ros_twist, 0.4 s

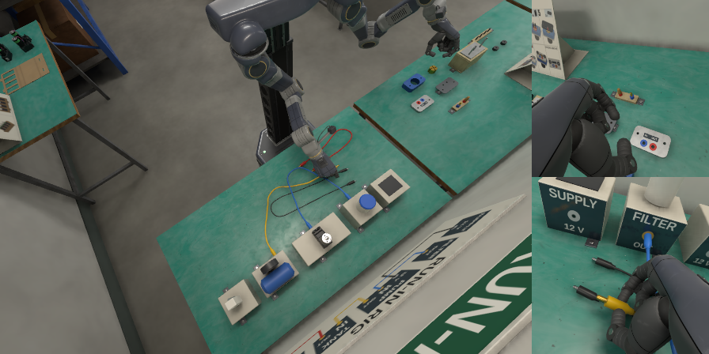R 480 -123 31, 7 37 -93, 98 -19 0, 2, tips 18 34 106, 18 57 110, 6 45 63, -10 42 56, -22 42 51. L 408 443 229, 25 -27 -93, -73 -69 0, 14, tips 17 -26 107, 17 -67 108, 6 -43 74, -10 -40 66, -22 -39 59. Base. Camera 716 -514 1004, -37 13 -92, 57 81 -11

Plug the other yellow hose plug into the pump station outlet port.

right_twist: {linear: {x: -0.019, y: -0.036, z: 0.072}, angular: {x: 0.00, y: 0.00, z: -0.21}}
right_gripper: {position: 0.000}
right_thumb: {thumb_x: 0.001, thumb_y: 0.016, thumb_z: -0.009}
right_index: {index_x: 0.005, index_y: -0.013, index_z: -0.012}
right_middle: {middle_x: 0.000, middle_y: 0.000, middle_z: 0.000}
right_ring: {ring_x: 0.001, ring_y: 0.004, ring_z: -0.001}
right_little: {little_x: 0.000, little_y: 0.000, little_z: 0.000}
left_twist: {linear: {x: 0.000, y: 0.000, z: 0.000}, angular: {x: 0.00, y: 0.00, z: 0.00}}
left_gripper: {position: 0.014}
left_thumb: {thumb_x: 0.000, thumb_y: 0.000, thumb_z: 0.000}
left_index: {index_x: 0.000, index_y: 0.000, index_z: 0.000}
left_middle: {middle_x: 0.000, middle_y: 0.000, middle_z: 0.000}
left_ring: {ring_x: 0.000, ring_y: 0.000, ring_z: 0.000}
left_little: {little_x: 0.000, little_y: 0.000, little_z: 0.000}
cmd_vel: {linear: {x: 0.000, y: 0.000}, angular: {z: 0.000}}
